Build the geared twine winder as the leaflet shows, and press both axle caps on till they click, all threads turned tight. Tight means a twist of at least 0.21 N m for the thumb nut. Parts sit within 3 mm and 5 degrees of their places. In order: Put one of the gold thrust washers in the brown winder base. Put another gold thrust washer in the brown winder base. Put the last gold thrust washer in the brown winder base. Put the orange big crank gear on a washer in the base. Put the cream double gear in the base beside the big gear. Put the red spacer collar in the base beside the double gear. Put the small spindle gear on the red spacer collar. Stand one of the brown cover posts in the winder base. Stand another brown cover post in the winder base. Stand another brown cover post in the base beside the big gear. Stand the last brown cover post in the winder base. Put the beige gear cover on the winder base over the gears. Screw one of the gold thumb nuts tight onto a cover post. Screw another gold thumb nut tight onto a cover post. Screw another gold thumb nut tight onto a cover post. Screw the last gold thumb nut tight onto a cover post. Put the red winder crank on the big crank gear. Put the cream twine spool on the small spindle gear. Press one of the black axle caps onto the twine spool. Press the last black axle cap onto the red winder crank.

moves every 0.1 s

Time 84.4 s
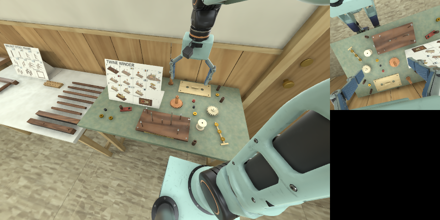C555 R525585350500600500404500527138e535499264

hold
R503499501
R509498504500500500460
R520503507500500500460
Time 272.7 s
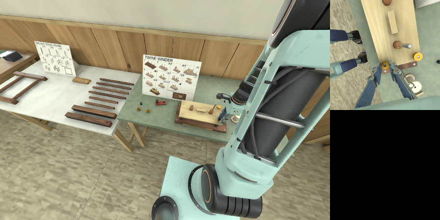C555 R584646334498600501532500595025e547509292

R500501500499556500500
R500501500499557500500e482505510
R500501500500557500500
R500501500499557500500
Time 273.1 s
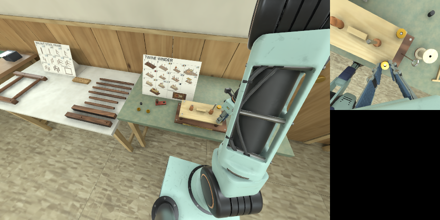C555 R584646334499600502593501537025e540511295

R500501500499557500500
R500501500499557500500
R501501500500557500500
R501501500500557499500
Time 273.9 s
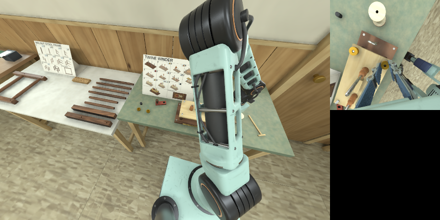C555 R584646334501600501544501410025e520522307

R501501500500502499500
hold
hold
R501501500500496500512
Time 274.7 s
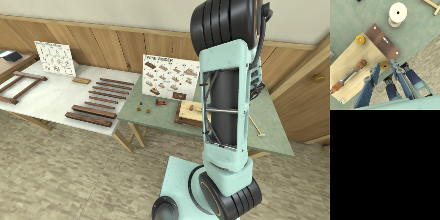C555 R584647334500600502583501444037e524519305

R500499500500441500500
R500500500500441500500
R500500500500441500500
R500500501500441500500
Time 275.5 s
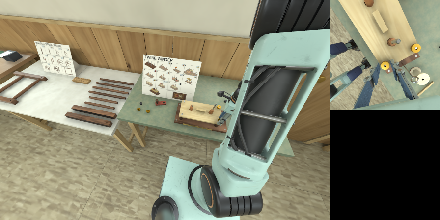C555 R584646334499600500537501593037e541511295

R500500500500441501500
R500500500500442500500
R500500500500442500500e509498494
R500500499500442500500
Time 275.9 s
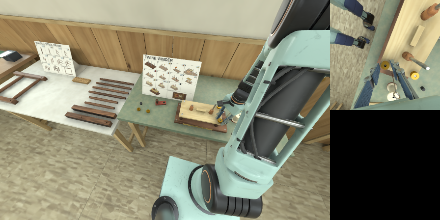C555 R584646334499600499452501587037e546509292

R500500500500443501500
R500500500500442501500
R500500500500441500500
R500500500500441500500
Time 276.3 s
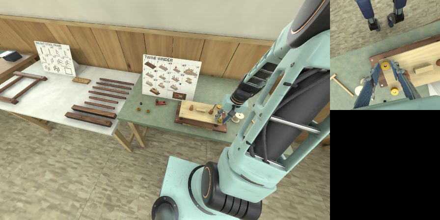C555 R584646334500600499402500518037e552508289

R500500500500442500500
R500500500500442500500
R500500500500441500500
R500500500500442500500
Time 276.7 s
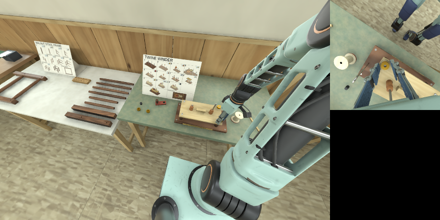C555 R584646334501600499425501434037e556508286

R500500500500442500500
R500500500500443500500
R500500501500442501500
R500500501500442501500
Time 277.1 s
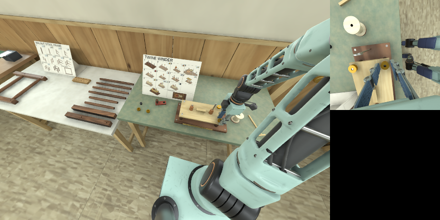C555 R584646334501600500502500400037e562508283

R501500500500445500478
R500500500500464500500
R500500500500487500500
hold
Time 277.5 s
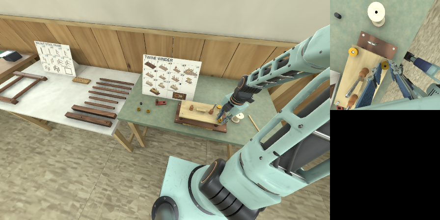C555 R584646334501600501544500410025e565508281

R500500500500500500500
hold
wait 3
R500500500500525500500
R500500500500550500500
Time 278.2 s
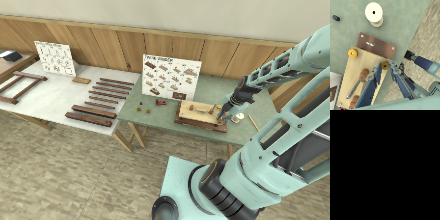C555 R584646334501600501530500405025e564508281

R500500500500558500500
R500500500500559500500e485499510
R500500500500559499500
R500500500500559499500
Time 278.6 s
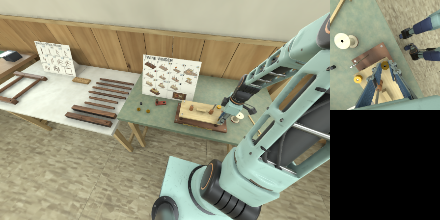C555 R584647334501600500444500417025e558508285

R500500500500558500500
R500500500500559500500
R500500500500560500500
R500500500500560500500
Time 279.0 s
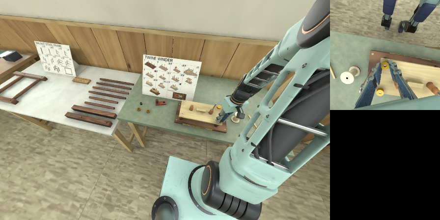C555 R584647334500600499400500491025e554508288

R500500500500559500500
R500500500500559500500
R500500500500559500500
R500500500500559500500
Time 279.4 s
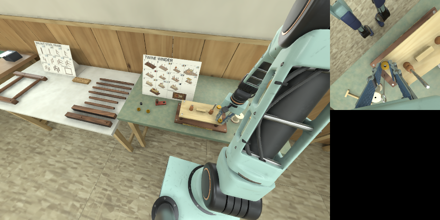C555 R583647334499600499431500572025e549509291

R500500500499559500500
R500500500499558500500
R500500500500559500500e483504509
R500500500500559499500
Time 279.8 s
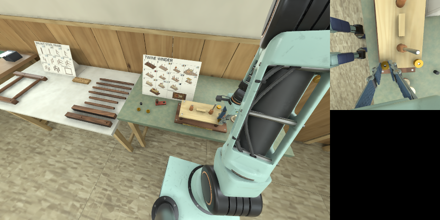C555 R583647334498600500514500599025e543510295

R500500500499558499500
R501500500499559500500
R501500500500559500500
R500500499500559500500
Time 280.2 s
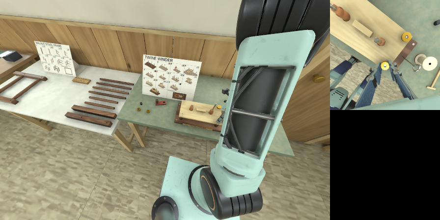C555 R584647334498600502586501551025e536512298

R500500500499559500500
R500500499499559500500
R500500499499559500500
R500500499499559500500
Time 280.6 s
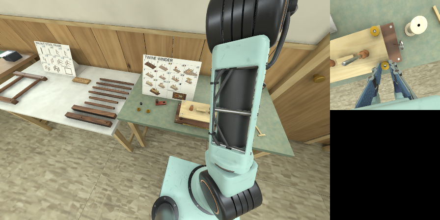C555 R584647334500600502594501465025e527517303

R500500499499560500500
R500500499499555500500e473521516
R500500500500535500500
hold
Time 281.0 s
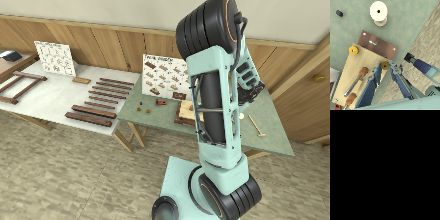C555 R584647334501600502545501411025e518523308

hold
hold
R500500500500497500512
R500500500500491500500
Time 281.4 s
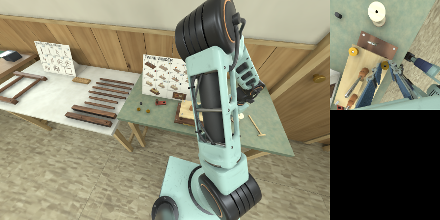C555 R584647334501600501545501411025e518523309

R500500500500471500500
R500500500500452500500
R501500500500443499500
R500500500500442500500
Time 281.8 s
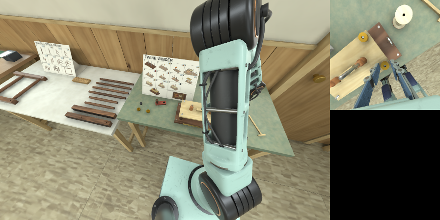C555 R584647334500600502589500454037e525518305

R499500500500441500500
R500499500500442500500e518490490
R500499499500443500500
R500500500500442500500
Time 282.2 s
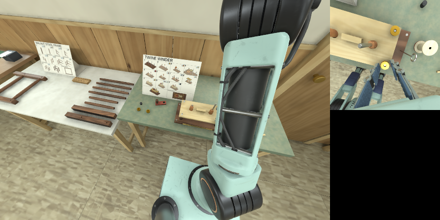C555 R584647334499600501592500540037e533513300

R500500500500442500500
R500500500500442500500
R500500500500442501500
R500500500500442501500
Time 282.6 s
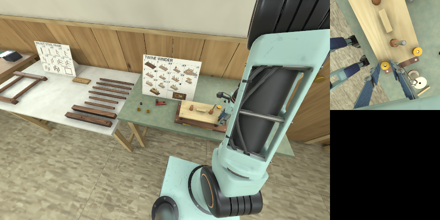C555 R584647334498600500527501596037e541511296

R500500500500441500500
R500500499500442500500
R500500499500442500500
R500500500500443500500
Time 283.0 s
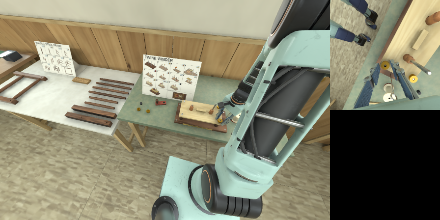C555 R584647334499600499442500581037e547509292

R500500500500442500500
R500500500500442500500
R500500500500442501500
R500500500499442501500
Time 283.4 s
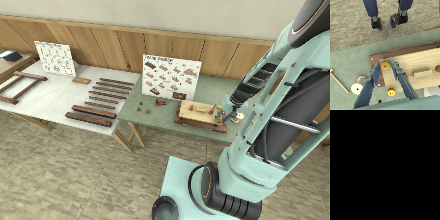C555 R584647334500600499400500507037e553508289

R500500500500442500500e508499495
R500500500500443500500
R500500500500442500500
R501500500500442500500
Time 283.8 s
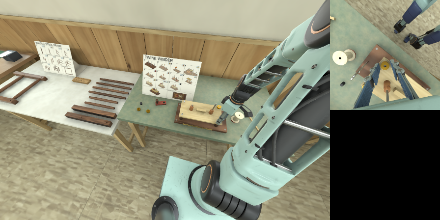C555 R584647334501600499432500426037e557508286

R500500500500442500500
R500499501500443500500
R500500500500443501500
R500500500500445501478
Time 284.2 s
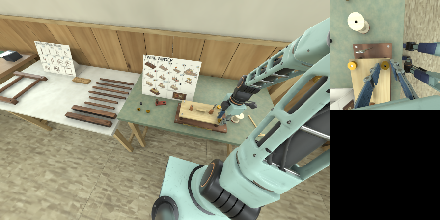C555 R584647334501600500513500401037e562508283

R500500500500465500500
R500500500500487500500
hold
hold
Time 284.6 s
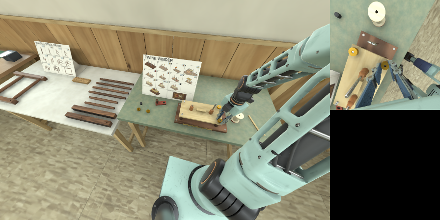C555 R584647334501600501545500410025e565508282

hold
hold
hold
R500500500500525500500
R500500499500550500500
